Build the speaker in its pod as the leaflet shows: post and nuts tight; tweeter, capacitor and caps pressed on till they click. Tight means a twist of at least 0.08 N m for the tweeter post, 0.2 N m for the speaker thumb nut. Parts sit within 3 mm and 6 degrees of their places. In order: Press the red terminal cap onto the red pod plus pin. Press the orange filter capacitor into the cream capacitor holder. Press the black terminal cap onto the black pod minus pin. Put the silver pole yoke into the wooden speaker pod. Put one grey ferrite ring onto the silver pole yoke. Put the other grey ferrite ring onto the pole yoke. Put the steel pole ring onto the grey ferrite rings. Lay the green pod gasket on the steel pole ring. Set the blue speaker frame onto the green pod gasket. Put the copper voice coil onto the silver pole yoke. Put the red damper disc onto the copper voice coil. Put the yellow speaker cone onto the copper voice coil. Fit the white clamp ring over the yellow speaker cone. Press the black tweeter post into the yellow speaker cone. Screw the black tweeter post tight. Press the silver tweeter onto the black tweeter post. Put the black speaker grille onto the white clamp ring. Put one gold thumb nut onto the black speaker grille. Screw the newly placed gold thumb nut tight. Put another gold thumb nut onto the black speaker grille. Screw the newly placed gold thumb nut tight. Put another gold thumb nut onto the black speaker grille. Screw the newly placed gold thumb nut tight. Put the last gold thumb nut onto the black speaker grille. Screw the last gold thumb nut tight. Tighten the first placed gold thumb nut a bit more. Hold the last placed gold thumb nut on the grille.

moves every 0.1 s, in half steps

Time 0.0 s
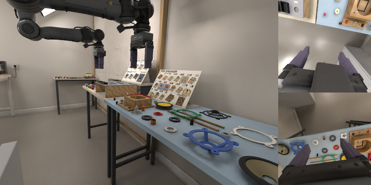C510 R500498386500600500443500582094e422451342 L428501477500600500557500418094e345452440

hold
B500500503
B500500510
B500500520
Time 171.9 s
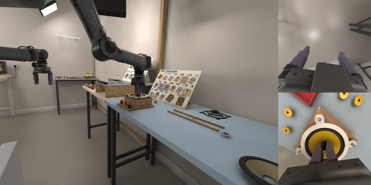C510 R498548470500600500599500486015e458479404 L320535486500600500600500500094e304486397

Re496502499
hold
hold
hold
hold
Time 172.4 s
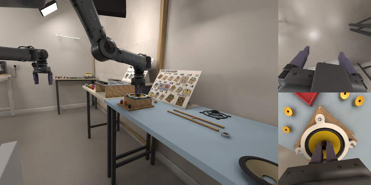C510 R498548470500600500599500486015e458479404 L320535486500600500600500500094e304486397

R500500500500544500500
R500500500500590500500
R498500500500604498500e452518498
R498500500500606500500
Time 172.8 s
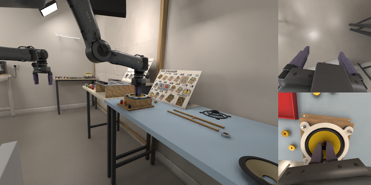C510 R498548470501600500578500437015e451481404 L320535486500600500600500500094e304486397

R500502500500606500500
R500502500500606500500
R498502500500608500500
R498502500500606500500
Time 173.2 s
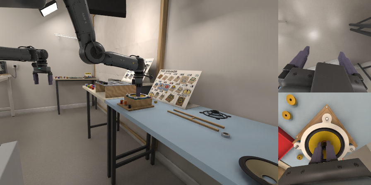C510 R498548470501600500496500400015e444483403 L320535486500600500600500500094e304486397

R498502500500606500500
R500502500500606500500
R500502502500606500500
R500502502500606500500
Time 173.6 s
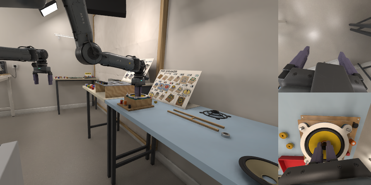C510 R498548470501600500425500434015e440484402 L320535486500600500600500500094e304486397

R500502502502606500500
R500502502502606500500
R500502502500606500500
R500502502500606500500
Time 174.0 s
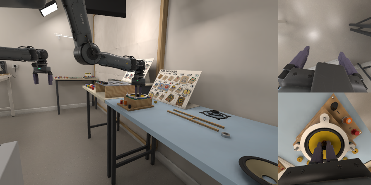C510 R498548469500600500400500499015e438485402 L320535486500600500600500500094e304486397

R500502502502606500500
R500502502502608500500
R500502502500606500500
R500502502500606500500e500494522
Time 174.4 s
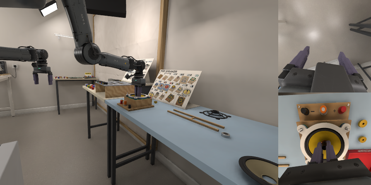C510 R498548470500600500439500579015e438484404 L320535486500600500600500500094e304486397

R500502500502606500500
R500502500500606500500
R500502500500606500500
R502502500502606498500
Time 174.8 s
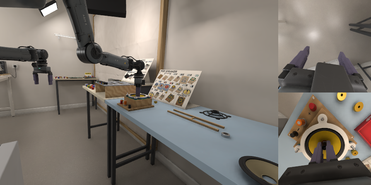C510 R498548470500600500516500599015e438483410 L320535486500600500600500500094e304486397

R500502500500606498500
R500500500500606500500
R500500500500606500500
R500502500500606500500e495490528
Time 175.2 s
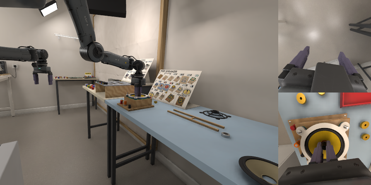C510 R498548470500600500577500563015e438480418 L320535486500600500600500500094e304486397

R500502500500606500500e497498506
R500500498500604500500e498502500
R498500500500604500500e498502498
R498502500500604500500e500500500
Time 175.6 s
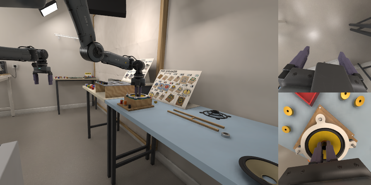C510 R498548470501600500597499477015e438480419 L320535486500600500600500500094e304486397

R500502500500606500500e499498506
R500502500500606500500e499500504
R498500500500604500500e498502500
R498500500500598500510e495498505
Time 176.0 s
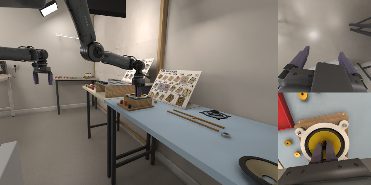C510 R498548470500600500558500419015e438480420 L320535486500600500600500500094e304486397

R500502500500572500508
R500502500500540500500
R498500500500516500500
R498500500500504500500
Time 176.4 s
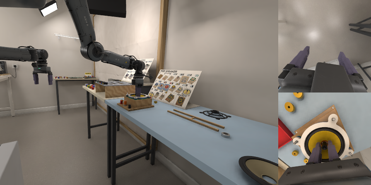C510 R498548470500600500525500403023e437478423 L320535486500600500600500500094e304486397

hold
hold
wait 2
R502500500500454500500e507512473
R502500500500410500500
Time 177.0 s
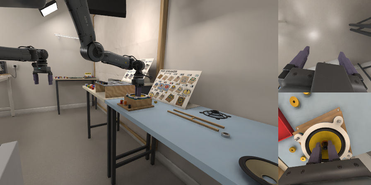C510 R498548470500600500547500412023e437479420 L320535486500600500600500500094e304486397

R501502496500396500500
R500500500500394500500
R500500502500394500500
R500500500502394500500
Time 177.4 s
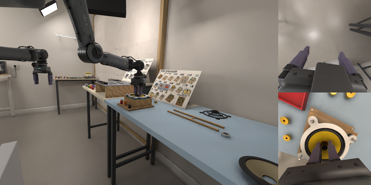C510 R498548470501600499597499475023e439482411 L320535486500600500600500500094e304486397

R500500500502396500500
R500500500500396500500
R500500500500396500500
R500500500500396500500
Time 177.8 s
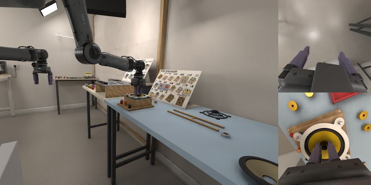C510 R498548470501600500585500553023e438484406 L320535486500600500600500500094e304486397

R500500500500396500500
R500500500500396500500
R500500500500396502500
R500500500500396502500
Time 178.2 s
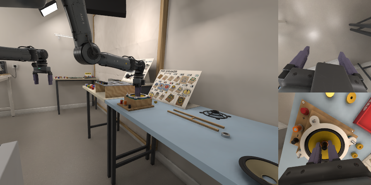C510 R498548470501600500519500598023e438484403 L320535486500600500600500500094e304486397

R500500500500396500500
R500500500500396500500
R500500498500396500500
R500500500500396502500
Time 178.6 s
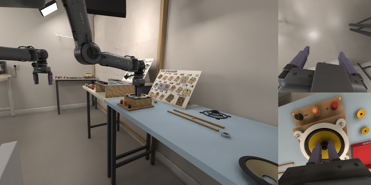C510 R498548469501600500441501581023e439484401 L320535486500600500600500500094e304486397

R500500500500396502500
R500498502500394500500e521496506
R502500500500394500500
R502500500500396500500
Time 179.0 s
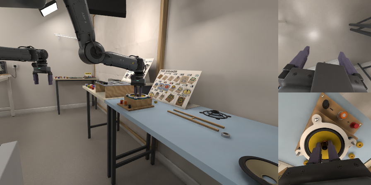C510 R498548470501600500401501512023e444483402 L320535486500600500600500500094e304486397

R500500502500396500500
R498500500500396502500
R500498500500396502500
R502500502500396500500
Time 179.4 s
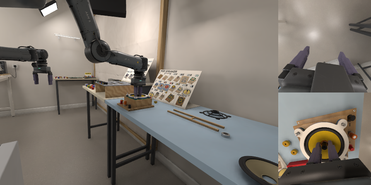C510 R498548470501600500423501436023e450482403 L320535486500600500600500500094e304486397

R502500500500396500500
R500500498498396500500e526490500
R500500498498396500500e504498503
R496502499500396502500e498500502
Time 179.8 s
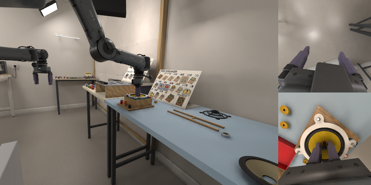C510 R498548469501600500494500400023e456480403 L320535486500600500600500500094e304486397

R500500500500396502500e498500502
R502498500500394500500e498500502
R500500500500394500500e498502500
R498500500500394500500e502500498
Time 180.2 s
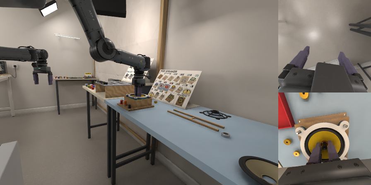C510 R498548470500600500568500427023e456480404 L320535486500600500600500500094e304486397

R500500500500394500500e506498499
R502500500500400500477e511496498
R502500500500430500500
R500500500500462500500
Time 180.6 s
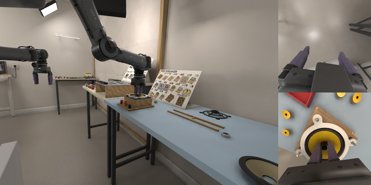C510 R498548470500600500598500482016e458479403 L320535486500600500600500500094e304486397

R500500500500482500500
hold
hold
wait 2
R500500500500546500500e469512503
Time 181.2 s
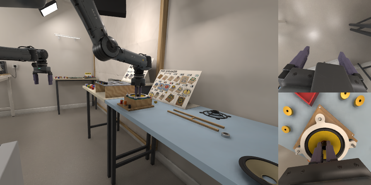C510 R498548470500600500599500487015e460478403 L320535486500600500600500500094e304486397

R500500502500592500500
R498500502502606500500
R500500500502608500500
R498500500500610500500
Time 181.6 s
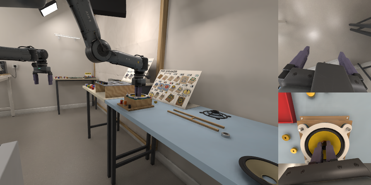C510 R498548470500600500563500422015e450481404 L320535486500600500600500500094e304486397

R498500500500610500500
R500500500502608500500
R500500500502608500500
R498500500500608500500
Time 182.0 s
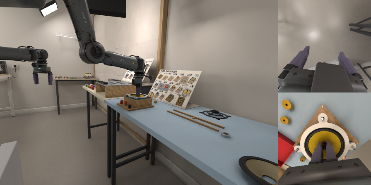C510 R498548470500600500484500401015e443483402 L320535486500600500600500500094e304486397

R500500500500608500500
R500500500500608500500
R500500502500608500500
R500500502500606500500
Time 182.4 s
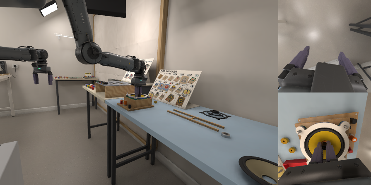C510 R498548470500600500416500445015e440484402 L320535486500600500600500500094e304486397

R500500500500606498500
R500500500500608498500
R500500500502608500500
R500500500502606500500
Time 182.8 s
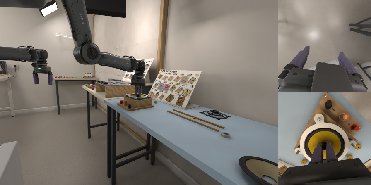C510 R498548470500600500403500525015e438484403 L320535486500600500600500500094e304486397

R500500502500606500500
R500500502500606500500
R500500500500606500500
R500500500500606500500
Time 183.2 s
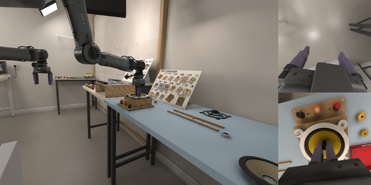C510 R498548470500600500444500583015e438484405 L320535486500600500600500500094e304486397

R500500500500606500500e501494531
R500500500500606500500
R500500500500606500500
R500500500500606500500
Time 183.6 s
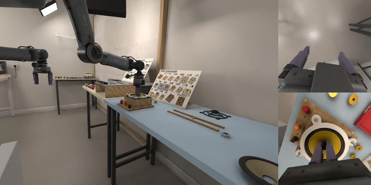C510 R498548470500600500534500594015e438482412 L320535486500600500600500500094e304486397

R500500500500606500500
R498500500500604500500e493488539
R498500500500606500500e494492523
R498500500500606500500e499498506
